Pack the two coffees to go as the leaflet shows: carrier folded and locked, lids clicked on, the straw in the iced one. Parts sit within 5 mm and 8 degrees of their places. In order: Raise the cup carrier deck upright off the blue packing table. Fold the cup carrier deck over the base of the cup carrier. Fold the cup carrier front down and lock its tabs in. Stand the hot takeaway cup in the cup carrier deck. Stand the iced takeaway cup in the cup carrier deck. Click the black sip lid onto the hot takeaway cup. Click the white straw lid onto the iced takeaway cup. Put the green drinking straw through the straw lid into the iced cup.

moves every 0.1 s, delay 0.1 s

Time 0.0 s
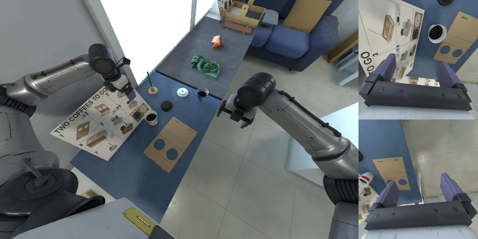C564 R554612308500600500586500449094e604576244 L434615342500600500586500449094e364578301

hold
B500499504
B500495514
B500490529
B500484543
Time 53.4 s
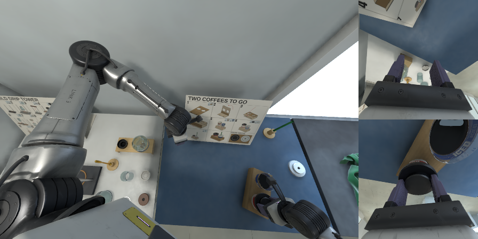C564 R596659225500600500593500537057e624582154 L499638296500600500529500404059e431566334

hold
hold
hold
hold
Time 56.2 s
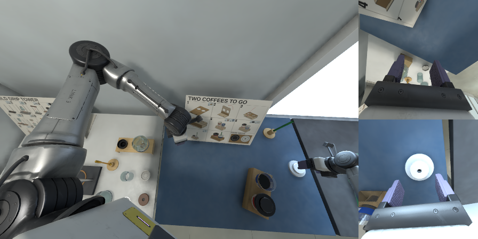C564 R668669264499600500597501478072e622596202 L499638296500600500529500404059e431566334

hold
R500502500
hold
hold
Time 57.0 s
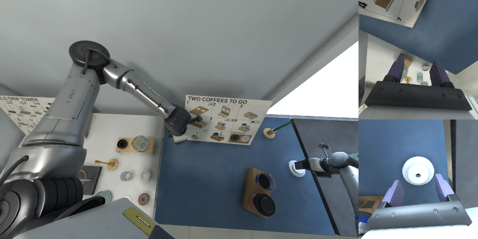C564 R668676264500600500597500478072e620600205 L499638296500600500529500404059e431566334

R498524499
R500514499
hold
hold
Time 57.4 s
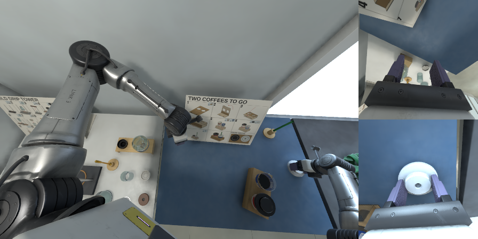C564 R667682264500600500597500478055e617604208 L499638296500600500529500404059e431566334

hold
R500500500500500500495
hold
hold
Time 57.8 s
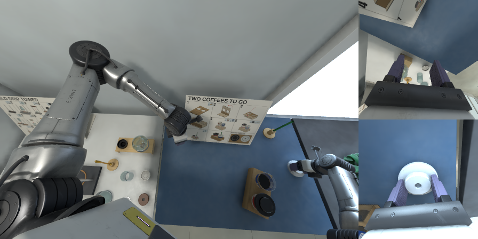C564 R667682264500600500597500478055e617603208 L499638296500600500529500404059e431566334

R500484500
R500467500e514480481
R502455499e516473478
R501453499
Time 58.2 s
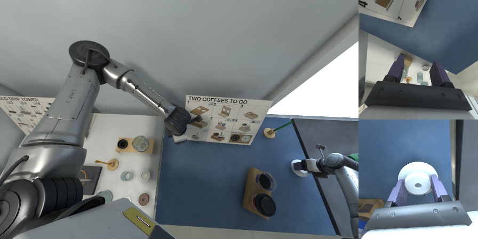C564 R667671264500600500597500478055e622597202 L499638296500600500529500404059e431566334

R497453500
R493455499
R484460496
R473467492
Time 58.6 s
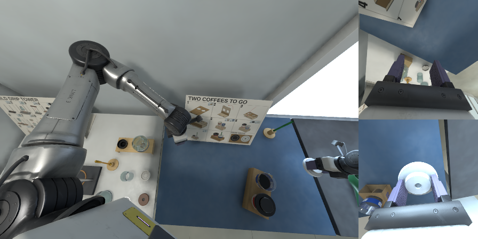C564 R666655263500600500597500478055e625590196 L499638296500600500529500404059e431566334

R457479489
R445490486
R438498485
R436500484e501493474
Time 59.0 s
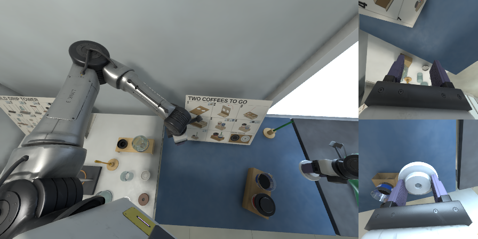C564 R647647259501600500597499478055e627585182 L499638296500600500529500404059e431566334

R435501484
R435500484
R436501484
R441502485
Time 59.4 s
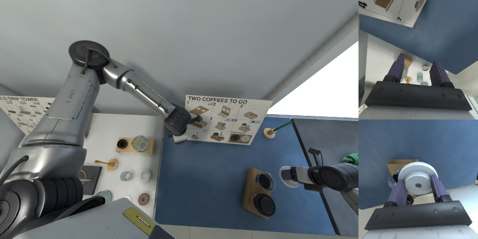C564 R621647252500600500597500478055e628583173 L499638296500600500529500404059e431566334

R458507489
R475511494
R488509498
hold
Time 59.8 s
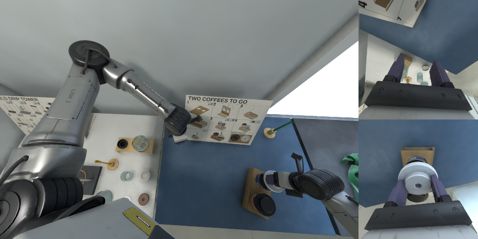C564 R606649248500600500597500478055e627585171 L499638296500600500529500404059e431566334

R499501500
hold
hold
R499513499
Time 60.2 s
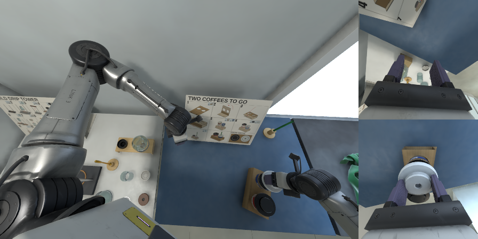C564 R606650248500600500598500478055e627586171 L499638296500600500529500404059e431566334

R498524498
R497525498
R499516499
R500512500
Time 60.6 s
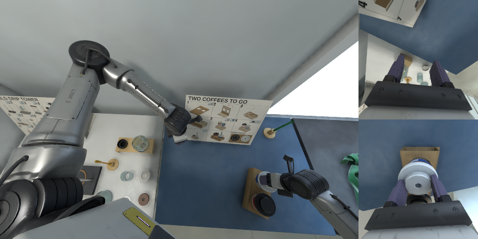C564 R605658247500600500597500478055e626589172 L499638296500600500529500404059e431566334

R499512500
R496512499
R496511499
R498501499
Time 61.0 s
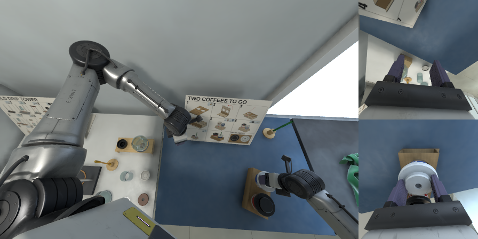C564 R605659248501600500597499478055e626590172 L499638296500600500529500404059e431566334

R498494499
R498493499
R500494500
R501497501
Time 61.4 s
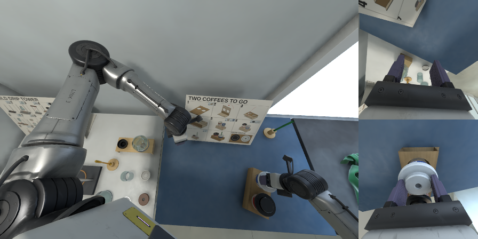C564 R605658247500600500597500478055e626589172 L499638296500600500529500404059e431566334

R500498501
hold
hold
hold
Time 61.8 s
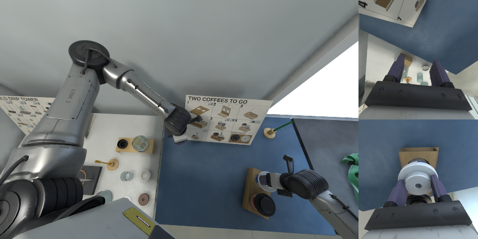C564 R605657247500600500597500478055e626589172 L499638296500600500529500404059e431566334

hold
hold
R500503500
R500505500500500500510
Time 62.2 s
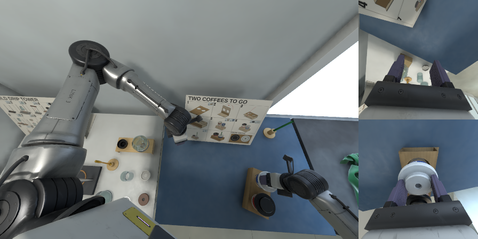C564 R605657247500600500597500478055e626589172 L499638296500600500529500404059e431566334

R500505500
hold
hold
hold
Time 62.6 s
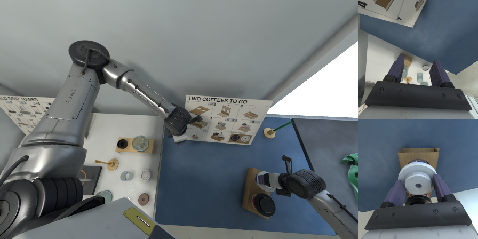C564 R605659248500600500598500478065e626589172 L499638296500600500529500404059e431566334

hold
hold
hold
R501483501
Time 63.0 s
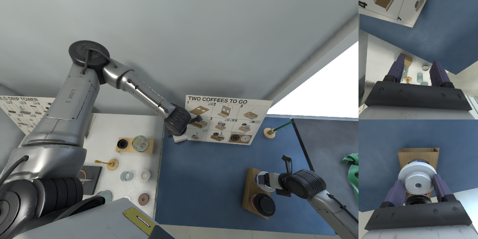C564 R605659247500600500598500478065e626589172 L499638296500600500529500404059e431566334

R503467504501500499474
R509460513503500499500
R514465523504500499500e503488510
R522474537506500499500e503492519
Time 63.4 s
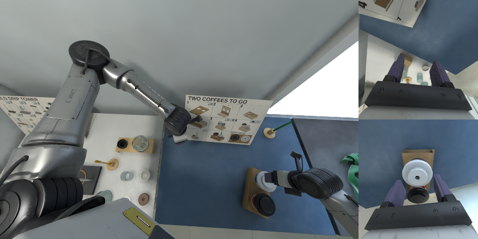C564 R608645252501600503597500478059e627585173 L499638296500600500529500404059e431566334

R529482549509500498500
R534489555510500498500
R535490557511500497500
R536491557511500497500
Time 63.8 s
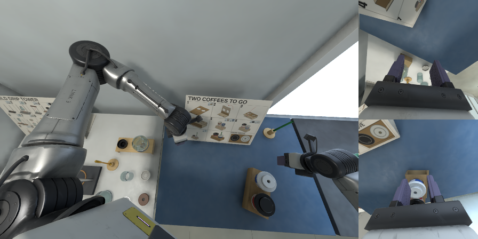C564 R619640270503599514598501478039e628585181 L499638296500600500529500404059e431566334

R535491557511500497500e496502537
R536491558512500497500e494502539
R536490558512500497500e492502541
R535491556511500497500e489503543
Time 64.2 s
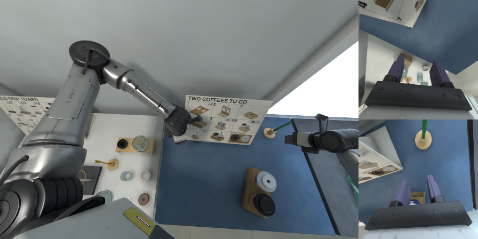C564 R635635297506595531598501478039e625586201 L499638296500600500529500404059e431566334

R532493552510500497500e487502543
R523501540507500497500
R513509525504500498500
R505511511
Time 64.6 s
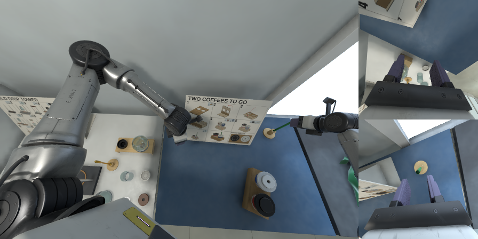C564 R645634313508591540598500478039e621587214 L499638296500600500529500404059e431566334

R502507504
R501502501
hold
hold
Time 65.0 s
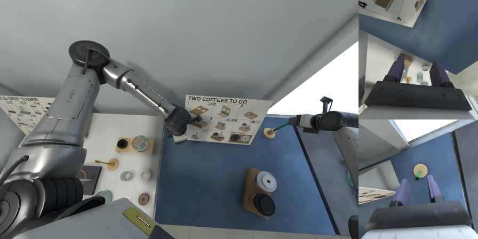C564 R645636315509591541598500478039e619588217 L499638296500600500529500404059e431566334

hold
hold
R500514505
R500527510500500500469
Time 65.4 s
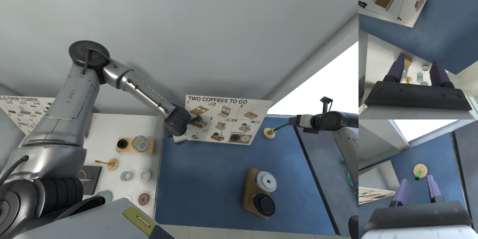C564 R646636315509591541598500478039e619588217 L499638296500600500529500404059e431566334

R499533513
R501526512
R502516507
hold
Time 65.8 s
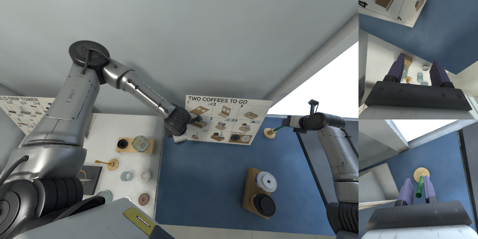C564 R646649320509591541598500478016e614594225 L499638296500600500529500404059e431566334

hold
hold
hold
hold
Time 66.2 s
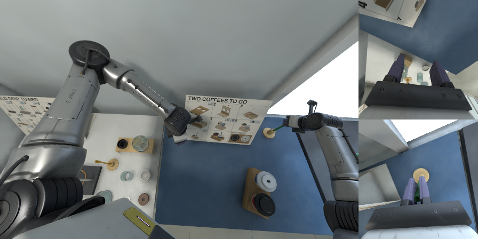C564 R646649320509591541598500478009e614594225 L499638296500600500529500404059e431566334

hold
hold
R501499500
hold
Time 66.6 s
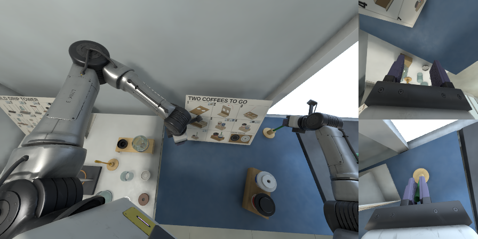C564 R646649320509591541598500478009e614594225 L499638296500600500529500404059e431566334

hold
hold
R500484500
R500467500
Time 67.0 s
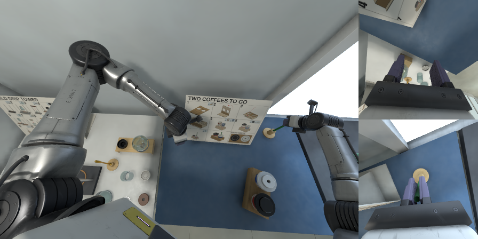C564 R646648320509591541598500478009e614594225 L499638296500600500529500404059e431566334

R501454500e510477493
R500455499500500500500e509478494
R497454496e510478490
R493457491
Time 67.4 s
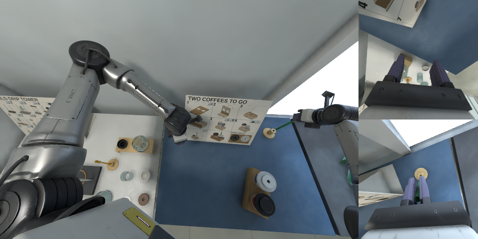C564 R646631319509591541598500478009e617587223 L499638296500600500529500404059e431566334

R488464480
R482473468
R475486456
R470495448
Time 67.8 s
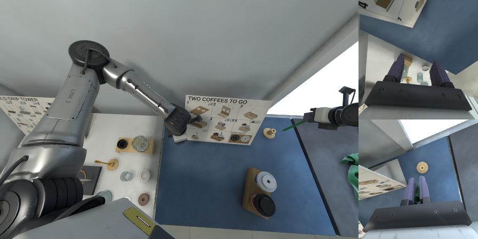C564 R639616307510591541598500478009e624580207 L499638296500600500529500404059e431566334

R467500444e513496440
R467501442
R467501443
R466501443
